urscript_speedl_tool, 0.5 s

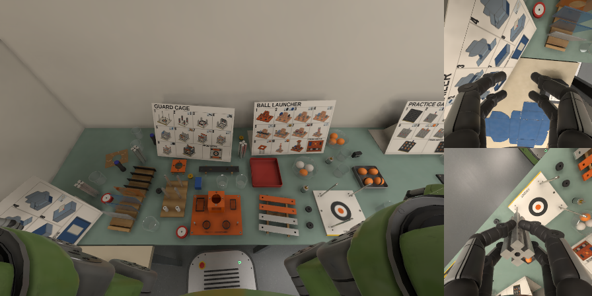R 623 576 161, 0 100 0, -72 0 69, 2, tips 19 -9 145, 18 8 146, -18 8 146, -18 -11 146. L -628 545 84, 0 100 0, 100 0 6, 40, tips 18 28 147, 18 -27 147, -18 -27 147, -18 27 147. Base. Camera 834, 0 81 58, 100 0 0

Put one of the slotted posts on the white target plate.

speedl(in_tool([0.000, 0.001, 0.019, 0.00, 0.00, -0.02]), a=5) # right
rq_move(255) # right
set_thumb([0.000, 0.000, 0.000]) # right
set_index([0.000, 0.000, 0.000]) # right
set_middle([0.000, 0.000, 0.000]) # right
set_ring([0.000, 0.000, 0.000]) # right
speedl(in_tool([0.000, 0.000, 0.000, 0.00, 0.00, 0.00]), a=5) # left
rq_move(174) # left
set_thumb([0.000, 0.000, 0.000]) # left
set_index([0.000, 0.000, 0.000]) # left
set_middle([0.000, 0.000, 0.000]) # left
set_ring([0.000, 0.000, 0.000]) # left
set_base([0.000, 0.000, 0.000])
